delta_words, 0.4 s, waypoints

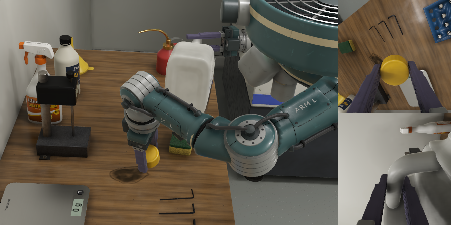R 103 703 1380, -98 -1 -22, 2 99 -16, 24. L 0 722 884, 8 93 36, -33 37 -87, 46. Camera 1905, 3 57 82, 100 -6 0

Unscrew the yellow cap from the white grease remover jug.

R right 1 up 2 away 8 tipnear 5 tipleft 1 close 24 L right 0 close 10
